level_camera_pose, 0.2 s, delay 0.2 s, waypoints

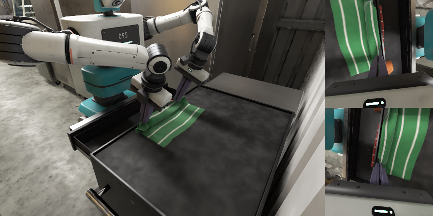R -64 377 533, -20 93 29, 74 34 -58, 2. L 67 379 690, -34 93 13, -74 -35 58, 4. Base. Camera 1382, 0 53 85, 100 0 0
R484594383480593529574534442002 L517595422466593513426465558004 B500500500

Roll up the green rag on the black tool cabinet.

R488594381462582543564557449005 L520595420449582527435443551006
